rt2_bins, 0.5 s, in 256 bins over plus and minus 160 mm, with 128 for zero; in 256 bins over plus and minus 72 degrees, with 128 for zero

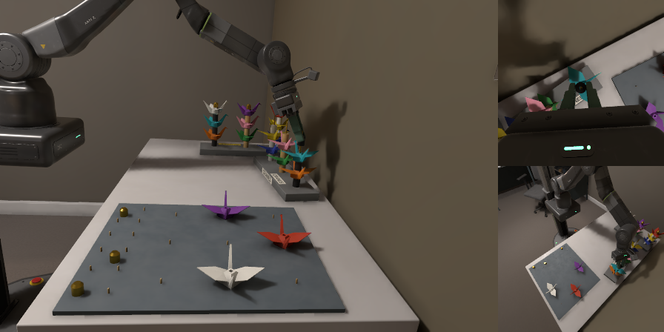R 825 -89 172, 40 -15 -91, -36 -93 0, 20. Base. Camera 598 -1026 381, 9 95 -31, 99 -7 7

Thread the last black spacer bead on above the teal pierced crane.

0 128 128 114 128 128 128 255 128 128 128
